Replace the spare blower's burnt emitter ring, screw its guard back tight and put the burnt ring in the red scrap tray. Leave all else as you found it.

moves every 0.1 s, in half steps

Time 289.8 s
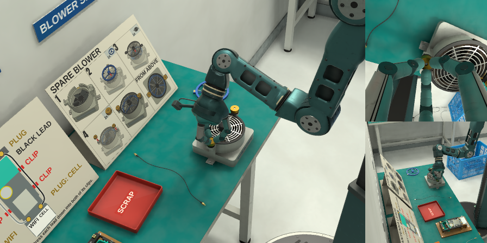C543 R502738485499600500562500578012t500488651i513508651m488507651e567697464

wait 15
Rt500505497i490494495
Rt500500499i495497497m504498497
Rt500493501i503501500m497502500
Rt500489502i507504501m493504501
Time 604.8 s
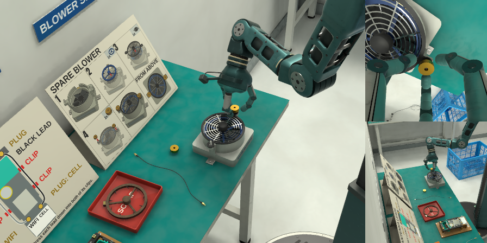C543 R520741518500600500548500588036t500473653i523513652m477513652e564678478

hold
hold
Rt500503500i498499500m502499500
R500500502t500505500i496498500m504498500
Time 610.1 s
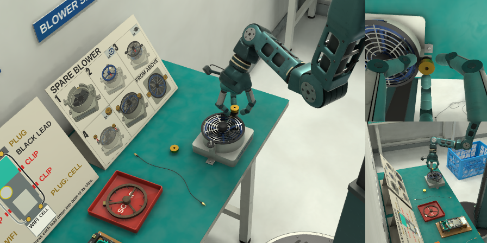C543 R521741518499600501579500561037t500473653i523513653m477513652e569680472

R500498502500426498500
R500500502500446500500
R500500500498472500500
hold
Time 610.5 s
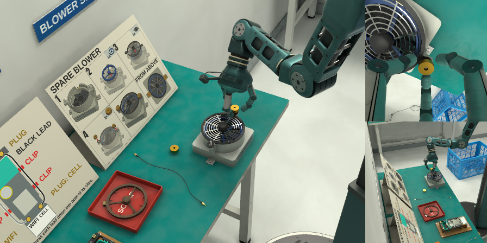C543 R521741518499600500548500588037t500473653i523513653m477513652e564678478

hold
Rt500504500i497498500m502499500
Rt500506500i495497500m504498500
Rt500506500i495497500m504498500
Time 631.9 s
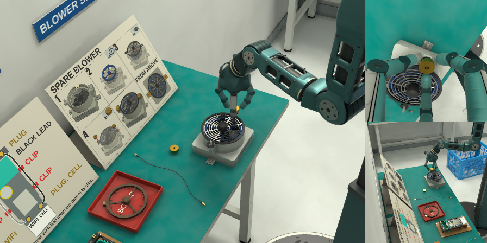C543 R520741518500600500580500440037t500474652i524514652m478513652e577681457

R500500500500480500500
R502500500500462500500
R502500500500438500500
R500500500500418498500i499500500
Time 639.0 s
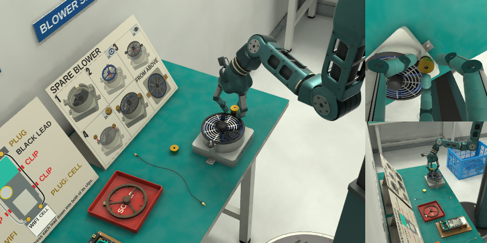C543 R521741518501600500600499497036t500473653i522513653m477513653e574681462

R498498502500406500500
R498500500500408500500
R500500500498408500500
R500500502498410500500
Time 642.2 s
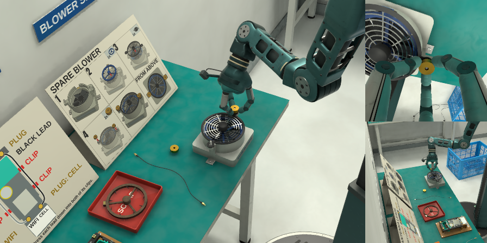C543 R521741518500600500572500569021t500482652i517510653m484509653e567679475

R502500500500566502500t500511495i485491492m515492492
R502500500500566502500t500512495
R500500500500566500500t500513494i483490491m517491491
R500500498502566500500
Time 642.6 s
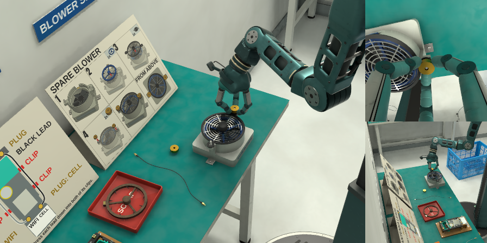C543 R520741518500600500596500527020t500483652i516510653m484509652e571681468

R500500498502566500500
R500500498500566500500
R500500498500566500500
R500498498500566500500
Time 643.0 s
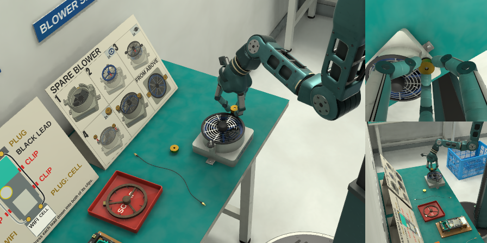C543 R520741518500600500598500478020t500483652i517510653m484509652e575681461

R500498498502566500500
R500498498502560500500
R500498498500546500500
R500498498500528500500
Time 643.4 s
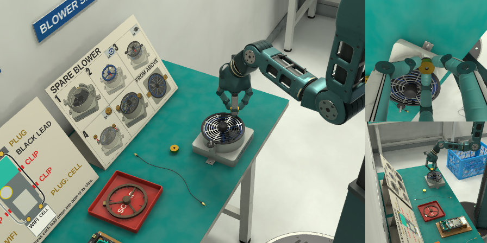C543 R520741518500600500582500442020t500483652i517510653m484509652e577682458

R500498498500512500500
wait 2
Rt500510496i487492493m512493494
Rt500503499i495497498m504498498
Rt500499500i501500500m499500500
Rt500499500
Rt500499500i501501500m499501500
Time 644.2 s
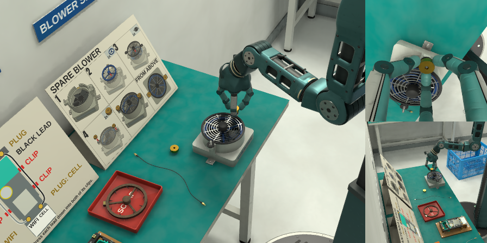C543 R520741518499600500580501440024t500480653i519511653m483510653e578681457

Rt500498499i501501499m498501499
Rt500495499i504502499m495503500
Rt500493499i505503499m495503500
Rt500495500i504502500
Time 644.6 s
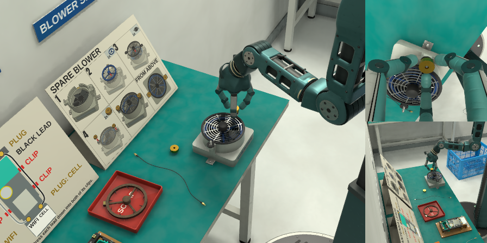C543 R520741518500600500580500440035t500474652i522513652m479512652e578681457

Rm498501500
R500500500500498500500
R500500500500482500500
R500500500500460498500
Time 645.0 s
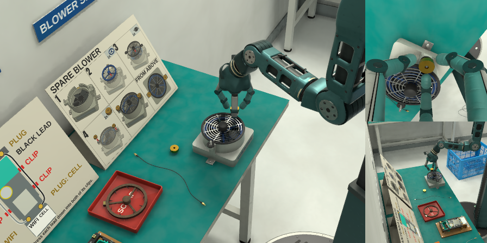C543 R520741518500600500585500448037t500473652i523513652m477513652e577681457

R500500500500436498500
R500500500500418500500
R500500502500408502500
R500500502500406502500
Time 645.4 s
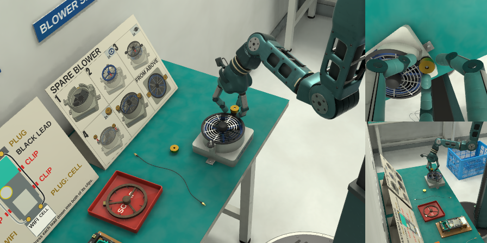C543 R520741518500600501600500506037t500473652i523514652m477513652e574681462

R500500502500406500500
R500500502500408500500
R500500502498408498500
R500500500498410498500
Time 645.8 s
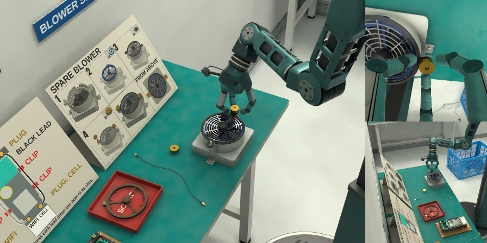C543 R521741518500600500573500568037t500473652i523514652m477513652e568680472

R500500500500426500500
R500500500500448500500
R500500500500472498500
hold
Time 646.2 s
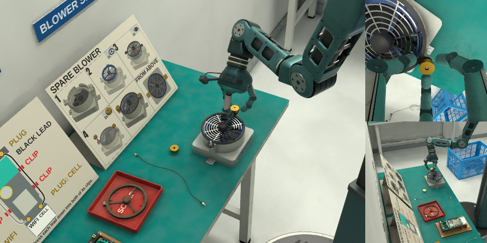C543 R521741518500600500547500588037t500473652i523514652m477513652e564678478

hold
R500500502498500500500
hold
hold
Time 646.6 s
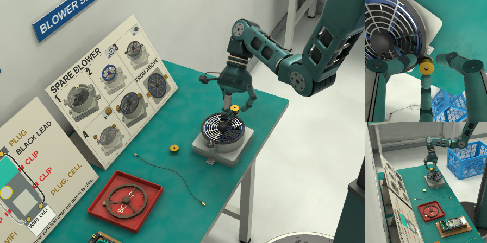C543 R520741518500600500547500588037t500473652i523514652m477513652e564678478

Rt500502500i498499500m502499500
Rt500504500i496498500m504498500
Rt500504500m504498500
Rt500504500i496498500m504497500
Rt500504500i496498500m504497500
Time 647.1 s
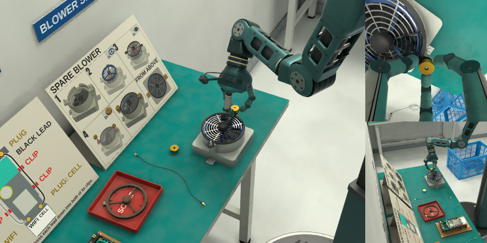C543 R521741518500600500547500588028t500478652i520511652m481511653e564678478

Rt500504500i496498500m504497500
Rt500504500i496498500m500500499
Rt500500501i499499500m502499499
Rt500504498i493496496m508495496
Rt500508496i488493494m514492494
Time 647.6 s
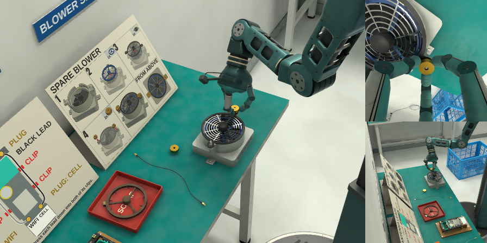C543 R521741518500600500547500588022t500481652i517510652m483510652e564678478

R500500498500502500500t500509496i488493494
R500498498500514500500
R500498500500528500500
R500498500502546500500
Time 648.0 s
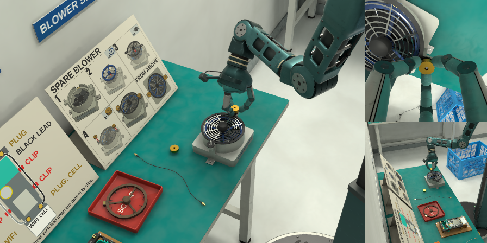C543 R521741518500600500559500580021t500482652i517510652m483510653e565679477

R500498500502560500500
R500498500500566500500
R500500500500566502500
R500500498500566502500
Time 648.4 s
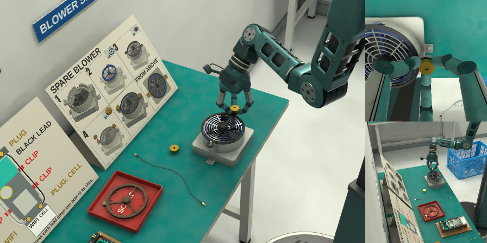C543 R520741518500600500590500544021t500482652i517510652m483510653e569680470

R500498498502566500500
R500500498502566500500t500508496i487493493m513493493
R500500498500566500500t500509495i486492492m515492492
R500498498500566500500t500511494i484491491m516491491
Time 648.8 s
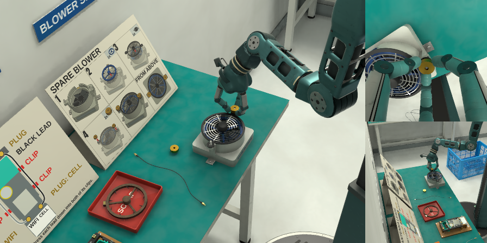C543 R520741518500600500600500496021t500482652i517510652m484509652e574681463

R500498500502566500500i483491491m516491491
R502498500502566500500m516491491
R502498500500564500500
R500498498500552500500t500507497i489494494m512494494
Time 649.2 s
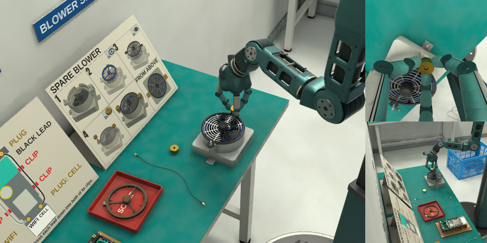C543 R521741518500600500589500455020t500482652i516509652m484509652e577682458

R500498498502538500500
R500498500502520500500t500508497i488494494m512493494
Ri488494494m511494494
hold
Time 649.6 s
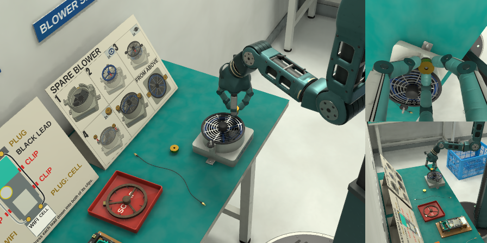C543 R521741518500600501580500440021t500481652i517510652m484509652e577681457

R500498500500500500500
Rt500506497i491495496m509495496
Rt500502499i497498499m503498499
Rt500499500i501500500m499500500
Rt500499500i501501500
Rt500498500i501501500m499501500
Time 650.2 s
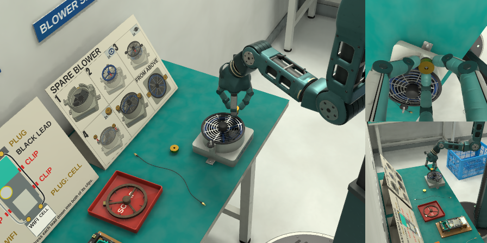C543 R520741518500600501580500440025t500480652i518511653m482510653e577681457

Rt500498500i502501500m498501500
Rt500495500i504502500m495503500
Rt500495500
Ri503502500
hold
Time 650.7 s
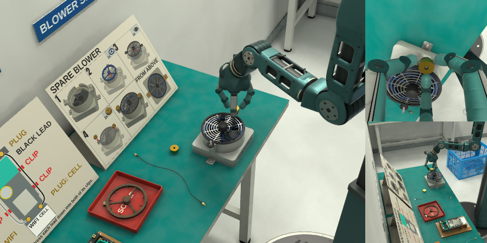C543 R521741518500600501580500440035t500474652i522513653m478513653e577681457

R500500498500496500500
R500500498500482500500
R500500500500462500500
R500500502500436500500
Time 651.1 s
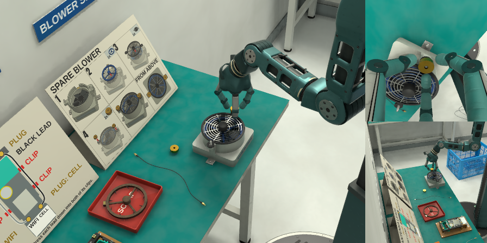C543 R521741518500600501588500452036t500474652i523513653m477513653e577681458

R502500500498416500500
R500500500498408500500
R500498502500406500500
R500500502500408500500
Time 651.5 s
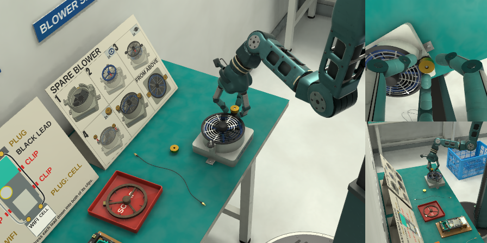C543 R521741518500600500599500515036t500474652i523513653m477513653e573681464

R500500502500408500500
R500500502500408500500
R500500502498410500500
R500500500498426500500
